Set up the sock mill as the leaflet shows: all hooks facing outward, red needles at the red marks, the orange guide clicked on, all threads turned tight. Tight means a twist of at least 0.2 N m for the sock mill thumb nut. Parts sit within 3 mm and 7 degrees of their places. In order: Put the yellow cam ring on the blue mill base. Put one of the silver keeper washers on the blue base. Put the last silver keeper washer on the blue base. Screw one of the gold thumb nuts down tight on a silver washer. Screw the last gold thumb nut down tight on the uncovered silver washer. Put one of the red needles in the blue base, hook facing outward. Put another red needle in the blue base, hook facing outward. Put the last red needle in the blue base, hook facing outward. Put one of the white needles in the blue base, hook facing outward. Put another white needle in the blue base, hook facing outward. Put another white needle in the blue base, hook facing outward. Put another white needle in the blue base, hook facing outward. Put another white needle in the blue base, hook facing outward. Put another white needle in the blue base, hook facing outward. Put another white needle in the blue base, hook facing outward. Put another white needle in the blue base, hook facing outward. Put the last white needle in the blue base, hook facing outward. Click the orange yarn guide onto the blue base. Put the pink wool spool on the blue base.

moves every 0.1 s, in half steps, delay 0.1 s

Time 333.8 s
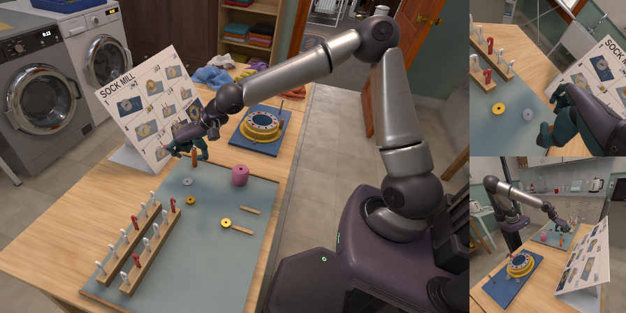C542 R473639388500600500400500509027t517518607i517575608m506543574r490540566l479539559e576546399

R497584493
R501546498
hold
hold
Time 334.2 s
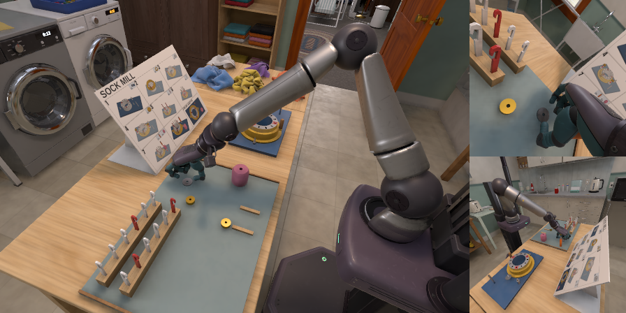C542 R472653386500600500400500508027t517518607i517575608m506543574r490540566l479539559e570548398

hold
hold
hold
hold
R502500501
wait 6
R504506501t500505499i500495500
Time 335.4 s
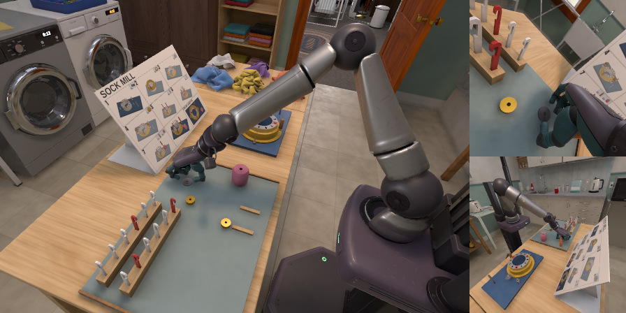C542 R472653387500600500400500508027t517518607i517575608m506543574r490540566l479539559e570548398

R506514499
Rt500505500i500495500
Ri501495500
Ri501495500
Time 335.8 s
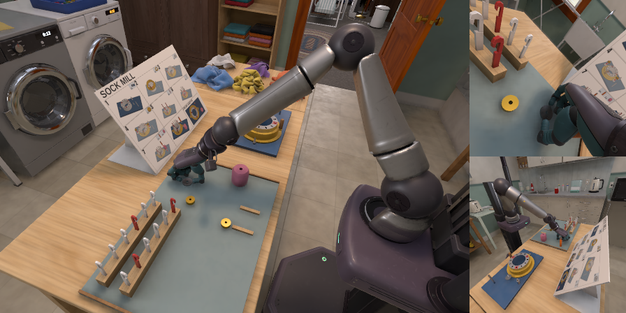C542 R473655386500600500400500508019t517523607i517569608m506543574r490540566l479539559e569548397

R503500499t500496500i501495500
Ri500495500
Ri500495500
Rt500501500i499500500
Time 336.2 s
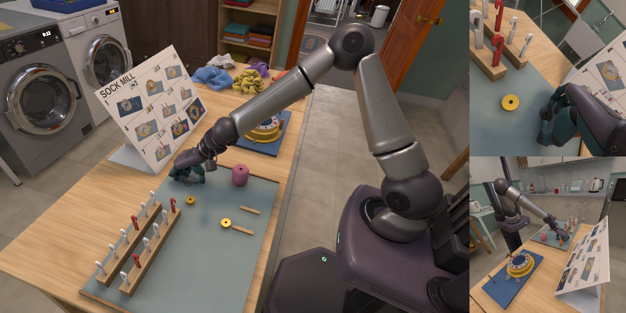C542 R473656386500600500400500508019t517520607i518563608m506543574r490540566l479539559e568548397

Rt500505499i500499499m500500499r500500499l500500499
Rt500506499i500498499m500500497r500500497l500500497
Rt500505499
Ri501495498m500500497r500500497
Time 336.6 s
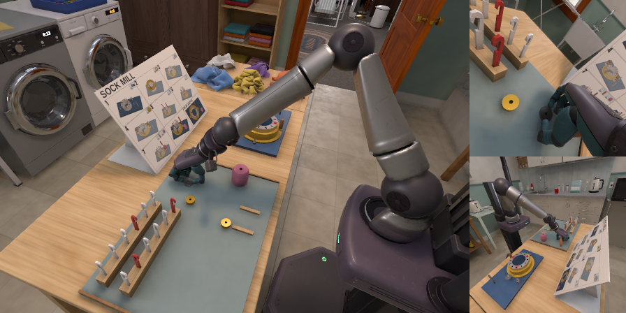C542 R473655386500600500400500508016t517523607i517565608m506543572r490540563l479539557e568548397

R500498500m500500497r500500497l501500498
R500492500m500500497l501501498
R500482500m500500497r500500497l500501498
R502474501m500500497l500500498
